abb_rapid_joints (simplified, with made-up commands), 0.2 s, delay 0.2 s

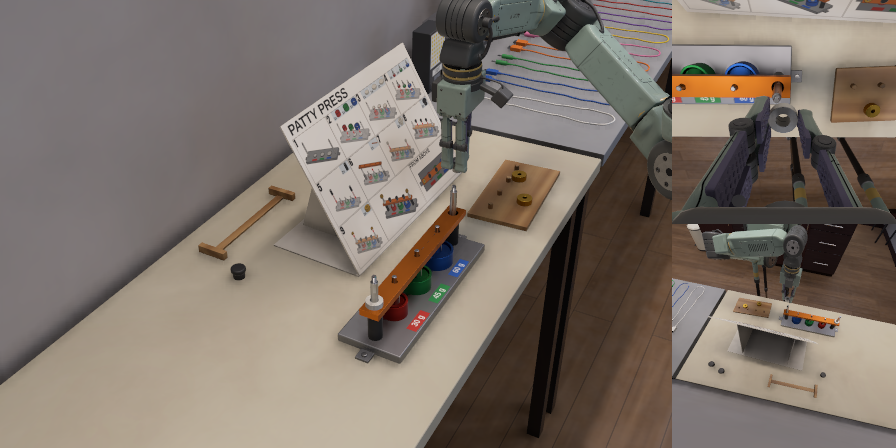R joints 31 116 -66 105 -57 104 -95, 576 205 1056, -1 -1 -100, 0 -100 1, 26. Torso joints 607. Base. Camera 112 1349 1756, 44 -70 -56, -86 -51 -4
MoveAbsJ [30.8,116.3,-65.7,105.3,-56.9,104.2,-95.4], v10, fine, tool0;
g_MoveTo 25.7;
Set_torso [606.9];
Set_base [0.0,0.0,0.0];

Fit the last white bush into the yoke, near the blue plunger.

MoveAbsJ [29.5,115.4,-67.1,105.6,-58.5,102.9,-94.7], v30, fine, tool0;
g_MoveTo 22.9;
Set_torso [608.2];
